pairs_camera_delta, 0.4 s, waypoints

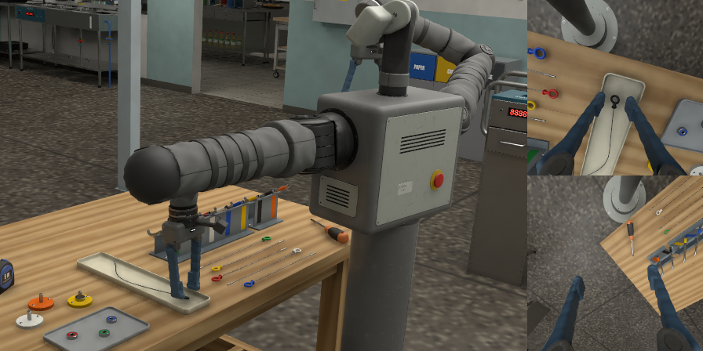R 289 -219 2067, -6 96 27, -91 6 -41, 124. L -175 251 1614, 0 97 25, -53 21 -82, 41. Camera 733, 6 -96 -28

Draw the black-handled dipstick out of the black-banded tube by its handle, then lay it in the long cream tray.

R: position x=+0 y=+0 z=+0 | L: position x=-14 y=-97 z=-13 rotation rx=+1.6 ry=-0.7 rz=+2.4 grip=+32
